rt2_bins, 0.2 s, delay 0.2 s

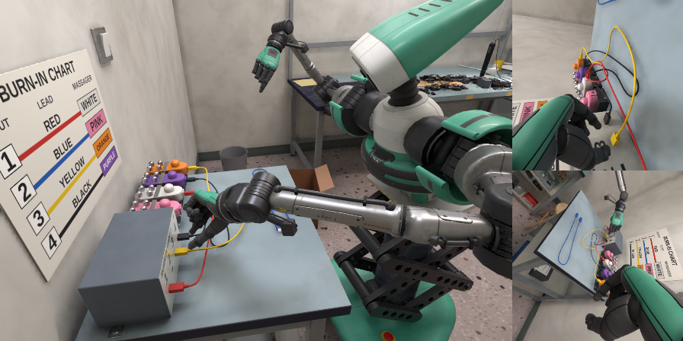R 376 -400 242, 40 -14 -91, 34 94 1, 11, tips 15 28 124, 15 66 126, 7 43 74, -10 40 66, -21 39 59. L 673 138 85, 70 -5 -72, 7 100 -1, 15, tips 15 -25 125, 15 -68 126, 6 -43 74, -10 -40 66, -21 -39 59. Base. Camera 637 606 489, -19 -85 -49, -97 24 -4

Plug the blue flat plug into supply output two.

0 128 128 128 128 128 128 227 128 128 128 128 128 128 128 128 128 128 128 128 128 128 128 110 122 130 128 129 157 215 128 128 128 128 128 128 128 128 128 128 128 128 128 128 128 128 128 128
